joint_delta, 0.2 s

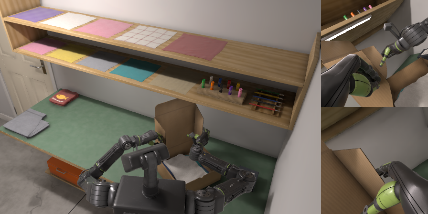R joints 68 47 -76 110 -5 -73 156, 636 -197 269, 86 41 -31, 47 -87 17, 96, tips 15 -12 123, 21 96 126, 4 106 126, -12 107 121, -28 104 102. L joints 45 33 -34 118 64 -49 0, 492 11 283, 35 -55 -76, -42 63 -65, 0, tips 14 -42 124, 21 -51 125, 4 -50 124, -13 -51 122, -28 -53 110. Torso joints 437. Base. Camera -681 -119 1384, 81 9 -58, 11 -99 0

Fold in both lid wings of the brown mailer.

R487473519492494460484500t500500501i500498500m500500500r500500500l500501501 L499494499506475495520500t501496499i500503499m500500501r500500500l500499500 B500500500
